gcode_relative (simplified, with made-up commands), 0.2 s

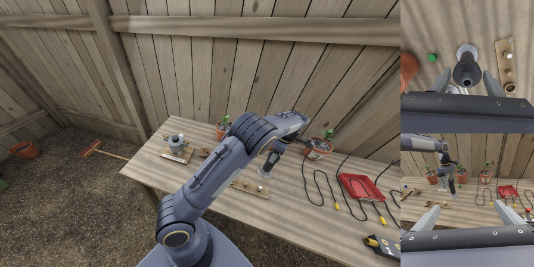R 299 -285 352, 75 56 -36, 60 -80 1, 110. L 591 96 152, 0 -1 -100, -100 -7 0, 64. Base. Head 46 43. Camera 30 59 696, 51 53 -68, 72 -70 0

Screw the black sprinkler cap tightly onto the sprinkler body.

T2 G91 G1 X0.0 Y0.0 Z0.0 A0.0 B0.0 C0.0 S45.4
